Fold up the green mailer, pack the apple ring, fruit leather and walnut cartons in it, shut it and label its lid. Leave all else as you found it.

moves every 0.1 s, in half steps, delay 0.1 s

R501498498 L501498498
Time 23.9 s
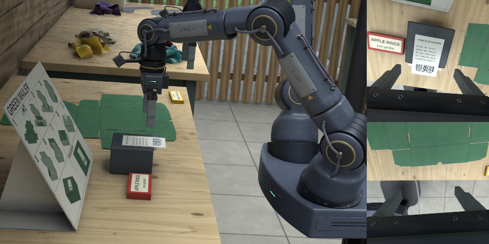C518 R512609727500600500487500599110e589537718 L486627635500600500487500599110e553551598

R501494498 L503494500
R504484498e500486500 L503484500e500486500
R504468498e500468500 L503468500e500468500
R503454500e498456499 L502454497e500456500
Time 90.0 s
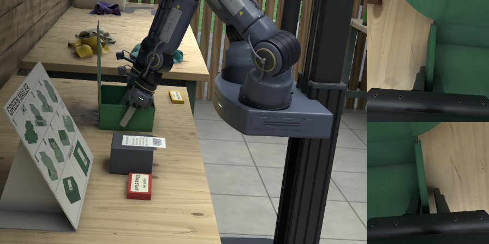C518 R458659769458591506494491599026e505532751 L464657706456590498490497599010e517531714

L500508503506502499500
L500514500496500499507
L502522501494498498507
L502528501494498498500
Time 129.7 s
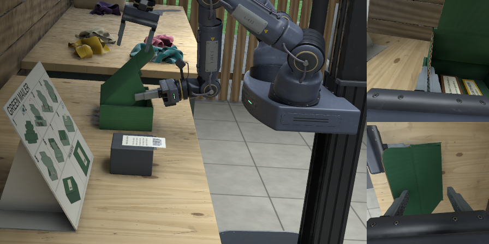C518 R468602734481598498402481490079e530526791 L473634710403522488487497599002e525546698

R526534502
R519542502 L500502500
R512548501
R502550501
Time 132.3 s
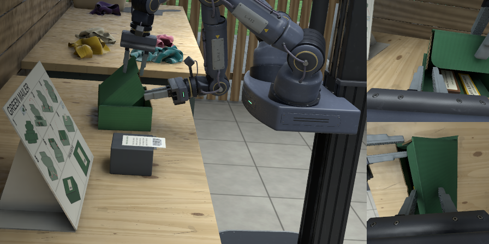C518 R469622734489599499401489491043e524534789 L480633711403523488486496599018e525545699

R500504500500500503497 L514486411526460505506
R506514502499500512496 L506488388535454506500
R513524502498500523508 L510492386543460509503
R519534504498500533500 L524498393549476511500
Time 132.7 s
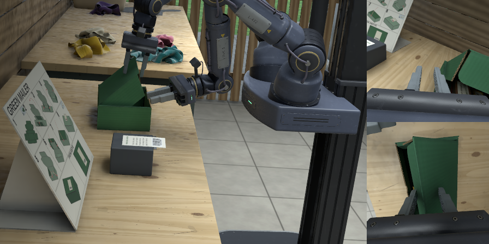C518 R469623734483599498402483491043e525533789 L484630693409525467462476589025e527543690

R522540504497500538508 L537502400555490516500
R519542504494500538497e538474459 L542504407557498520500
R518542503495500536500e543480435 L544506411559502521500
R513538502495500534500 L544508413559504521503
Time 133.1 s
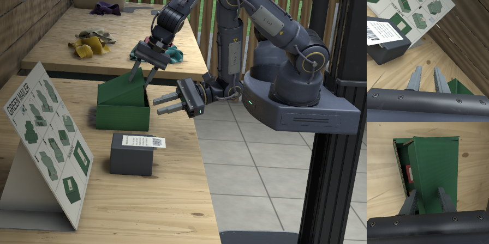C518 R473632734457590495410457492042e532525784 L491631672408527471460439569025e535541668

R513532502497500525511 L546508415558506523500
R515520504502500501500 L544506421553506522500
R516508502505498476522 L542506424553506519500
R514504505507498460500 L540506425553506519500
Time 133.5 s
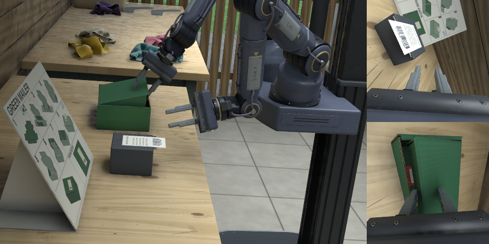C518 R476637734448585495415448491049e541524769 L500633654404522485474411538028e549544646

R515506506506498455509 L543508422555506521500
R518510503506498452500 L537514433547504517500
R516512502506500452500 L527518453533502512500
R513512502503500455500 L514514478518502506500
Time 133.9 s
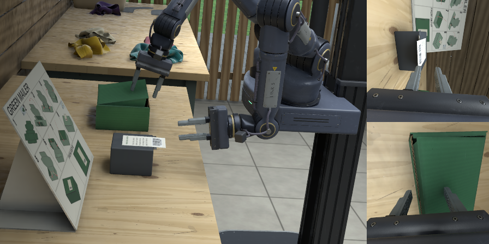C518 R478638735474596498404473489066e527530785 L507635640401515494485401508028e562549633

R510514503503500462500 L508506493
R506516502502498477500
R504518501501500488503
R504514501500500497500
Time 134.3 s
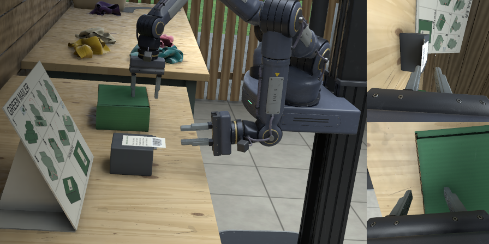C518 R480641735499600500401499489065e519540788 L509637636401513496487401499028e564552631

R503510502
hold
R502506501
hold
R502506501
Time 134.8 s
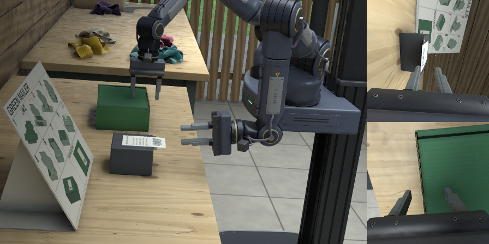C518 R480643735499600500401499489068e519541788 L509637637401513496487401500028e564552631

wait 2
R486468512500500497490 L484514501502500501496
R469432525500500497467 L466528499502500501492
R444428545 L458524499
R427450561500502500460 L460512500498500499489
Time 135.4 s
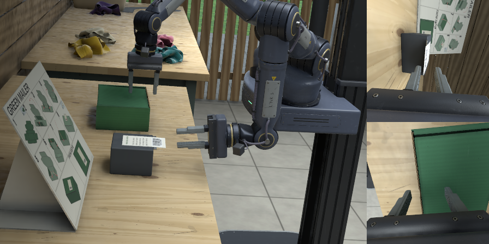C518 R476636737500600500401500489068e520539791 L505641636401512496488401499028e562556630

R413460570500502500460 L462506501
R416466567500500500461 L464502501
R432472554 L477500501
R451478539502502501500 L490500500
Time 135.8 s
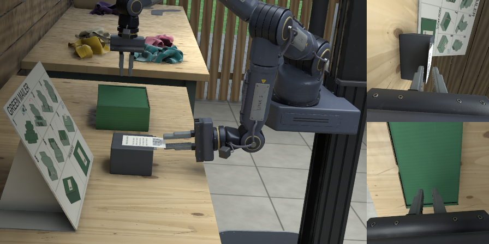C518 R462628748500600499401500489017e517541797 L498643636401513496487401500017e558557632

R475488521 L497498500
hold
hold
L503498502499500502483
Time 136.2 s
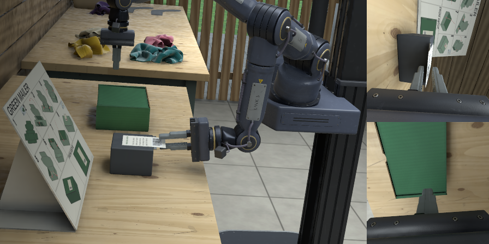C518 R453624755500600500400500490000e516544797 L495643636401513496487401499017e558557632

hold
hold
hold
hold
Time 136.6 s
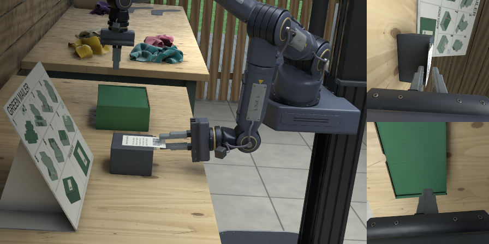C518 R453624755500600500400500490000e516544797 L495643636401512496488401500017e558558632

hold
L502504501501500498500
hold
hold
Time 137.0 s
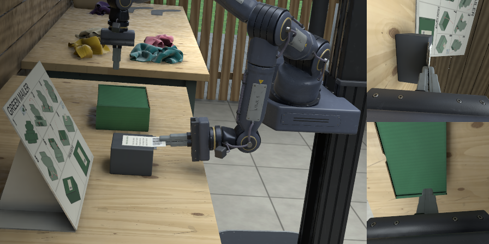C518 R453624755500600500400500490000e516544797 L495642636401511496489401500000e558558632

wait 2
R500498503
hold
R502498501
hold
R502498501
hold
L504502501
L509502502
L516498502
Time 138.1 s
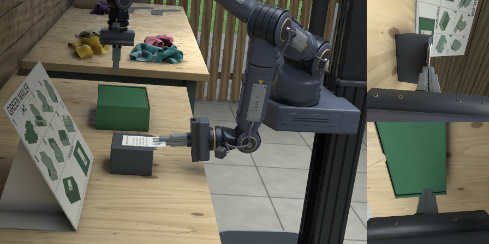C518 R453624755500600500400500490000e516544797 L495642636401511496489401500000e558558632

L526492502
L544476505
L549460504e521462505
L544450505
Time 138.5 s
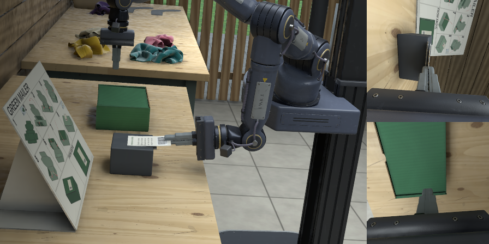C518 R453624755500600500400500490000e516544797 L500640636401512496488401499000e561555631

L532442511
L506442542
L482448578500498500500
L468460601
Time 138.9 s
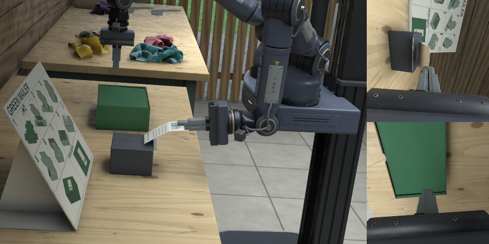C518 R453624755500600500400500490000e516544797 L506631637401512496488401499000e565544635

L464476605500498497500
L465488608e443506533
L465496608e432518534
L465500608500500500500
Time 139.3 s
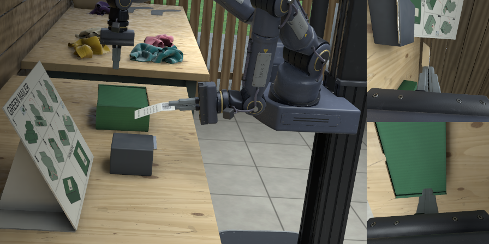C518 R453624755500600500400500490000e516544797 L498624661401514494486401499000e557541642

L465500608501498498500
L464500613
L466500609498498499500
L463500610498498499500
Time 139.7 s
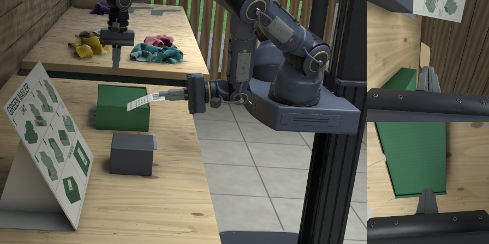C518 R453624755500600500400500490000e516544797 L492624681401514493486401499000e543547650

L463498610
L465498608501498498500
L466500609
L465500608
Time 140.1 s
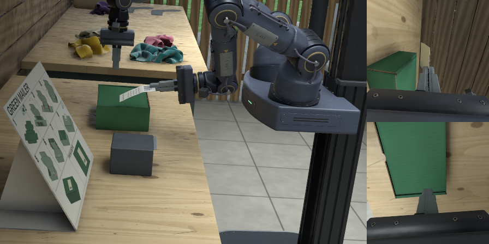C518 R453624755500600500400500490000e516544797 L484624704401515492485401499000e529553665

L465500608
L466500607500498497500
L467500605
L472500589
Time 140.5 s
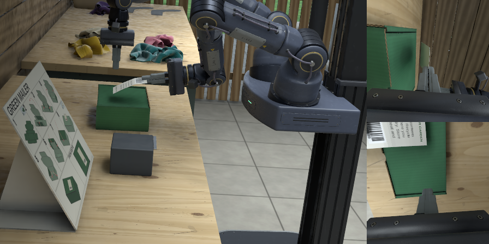C518 R453624755500600500400500490000e516544797 L476624729402516491484401499000e521559681

L481498563
L492498531
hold
hold
